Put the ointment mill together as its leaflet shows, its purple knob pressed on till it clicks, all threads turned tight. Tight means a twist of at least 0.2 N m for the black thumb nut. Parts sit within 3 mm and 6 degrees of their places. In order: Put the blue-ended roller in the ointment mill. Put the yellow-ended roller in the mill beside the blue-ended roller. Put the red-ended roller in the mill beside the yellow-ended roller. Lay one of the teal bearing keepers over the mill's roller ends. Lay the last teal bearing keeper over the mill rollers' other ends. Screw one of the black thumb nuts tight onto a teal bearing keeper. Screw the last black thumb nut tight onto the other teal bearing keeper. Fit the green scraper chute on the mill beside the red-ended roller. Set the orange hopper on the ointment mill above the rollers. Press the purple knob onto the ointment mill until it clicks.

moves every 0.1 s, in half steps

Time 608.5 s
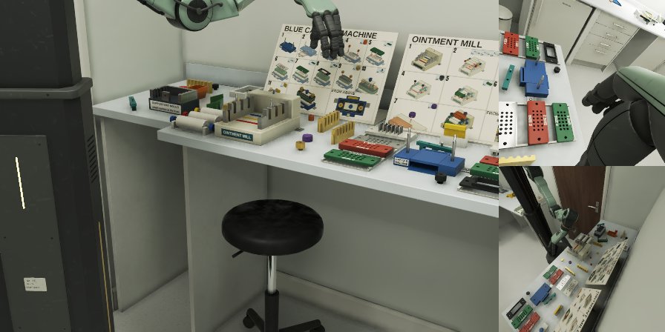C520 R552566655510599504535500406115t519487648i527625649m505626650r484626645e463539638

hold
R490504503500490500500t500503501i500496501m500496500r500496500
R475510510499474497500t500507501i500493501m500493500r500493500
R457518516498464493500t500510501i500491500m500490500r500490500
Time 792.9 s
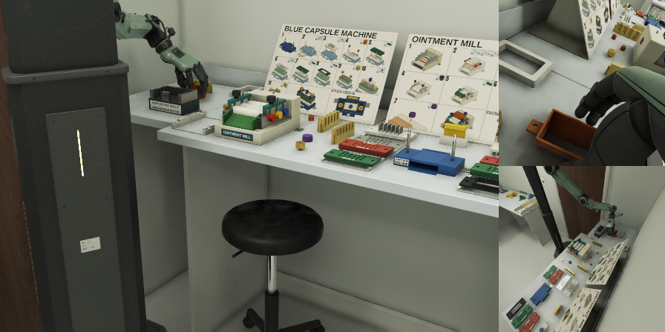C520 R452622780516596523582500443064t520515649i531597650m508598650r486549580e394547700

Rt500504500i500497500m500496500
Rt500505500i500495500m500495500
Rt500505500i500495500m500495500
Rt500504500i500495500m500495500
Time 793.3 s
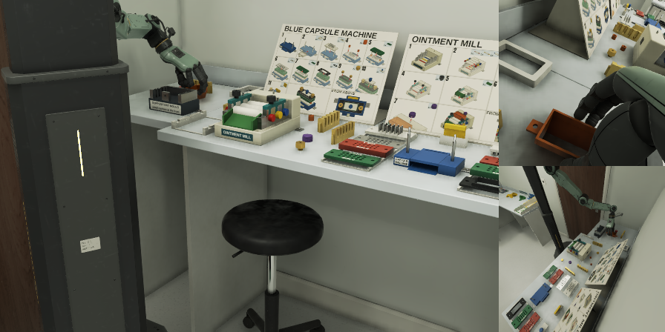C520 R452622780516596523582500443054t520520649i531592650m508592650r486549580e394547700

Rt500504500i500495500m500495500
Rt500504500i500495500m500495500
Rt500504500i500495500m500495500
Rt500503499i500499499m500498499
Rt500510498i500496499m500496498r500500497
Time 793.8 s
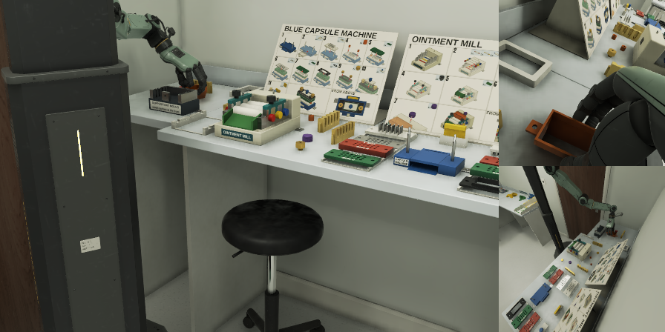C520 R452622780516596523582500443047t520522649i531588650m508588650r486549580e394547700

Rt501518497i499493499m500493498r500500496
R500500500t501520497i499491499m499491498
Rt501519496i499490498m499490497r500500497
Rt501519496i499489498r500500497
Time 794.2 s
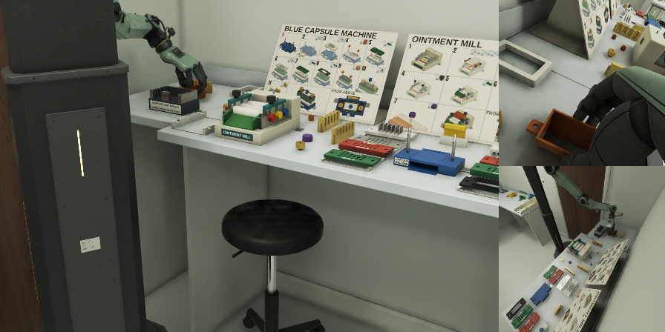C520 R452622780516596523582500443045t520524649i531587650m508588650r486549575e394547700

Rr500500497
Ri499490498r500501497
R500488500r500501497
R500464500
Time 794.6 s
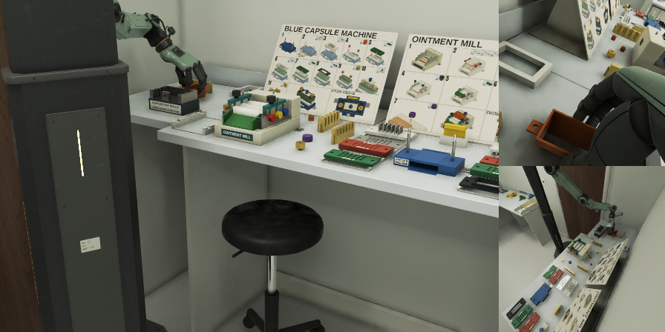C520 R452620780516596523582500443045t520524649i530587650m508587649r486550571e394547700

R501442498500498500500r500501497
R502426494500494500500
R506418490500490500500
R512422481500486500500r500501498
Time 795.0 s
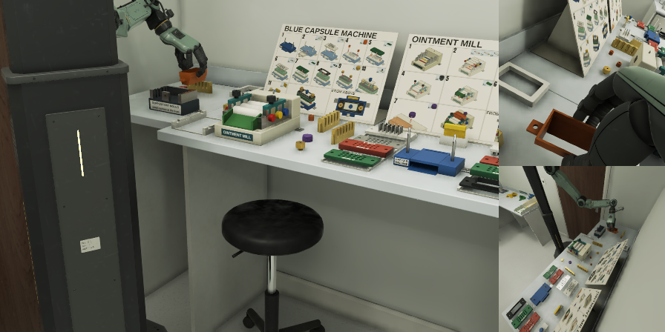C520 R452604778514596524585500448045t520524649i530587650m508587649r486551569e393552695

R517428472499482497500
R520434465500480496500
R529444451499476491500
R538454435496470488500
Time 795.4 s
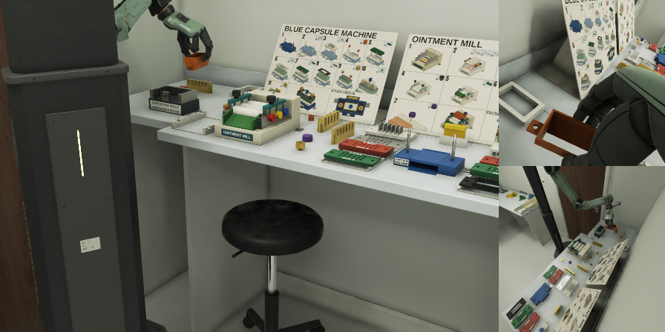C520 R458590769514596525593496464045t520524649i530587650m508587649r486551567e393560685

R545466421493466484500
R554480409491460484500
R560492401489456483500
R560498399487454484500
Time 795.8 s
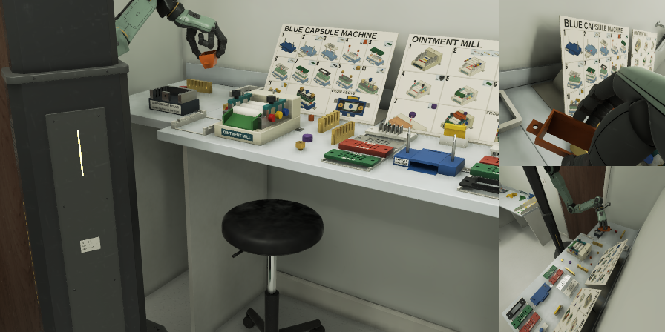C520 R470586749518596524598483495045t520524649i530587650m508587649r486551567e393570665

R556500404485454483500
R554502411487456484500
R549502416488460487500
R546500419487462489500
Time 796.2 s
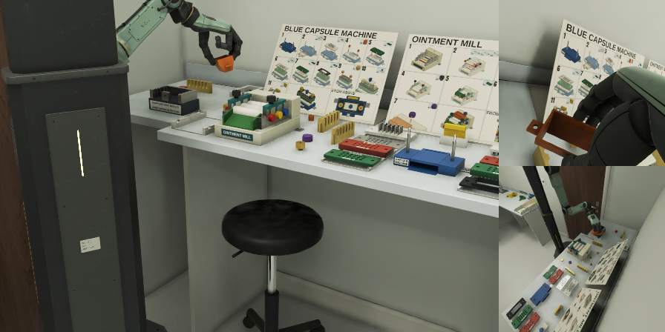C520 R481586729520596520592475529045t520524649i530587650m508587649r486551567e391575648

R545500423487464489500
R546500426487466489500
R546500426488466493500
R549500423489466500500
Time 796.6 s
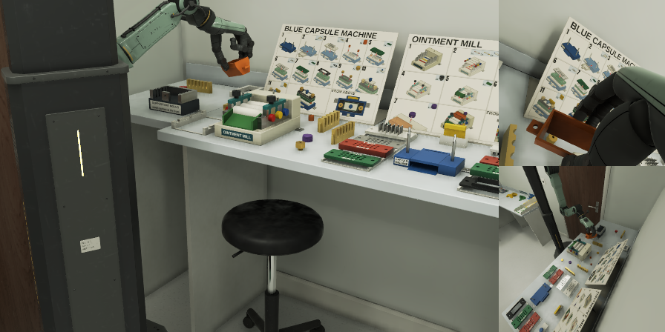C520 R491586713521596517579473555045t520524649i530587650m508587649r486551567e392576641

R551502423491466512500
R553502424493468525500
R553504424496470533500
R553510424500472534500
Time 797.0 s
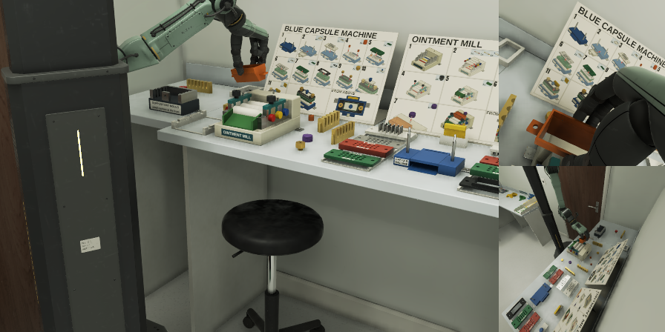C520 R502587696498599516567489573045t520524649i530587650m508587649r486551567e408572640

R552518426502476535500
R542522437502482529500
R528530455502488518500
R514530475502494507500
